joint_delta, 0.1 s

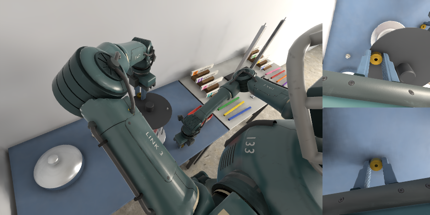R joints 72 22 -114 108 -118 68 -84, 321 -53 16, 1 0 -100, -1 -100 0, 25. L joints 121 13 -131 80 -52 67 153, 519 84 281, 0 0 -100, -96 -26 0, 24. Torso joints 410. Base. Camera 122 315 766, 47 -43 -77, -56 -82 11

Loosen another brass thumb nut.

R497498497494499497496494 L499501500498500501497495 B500500500
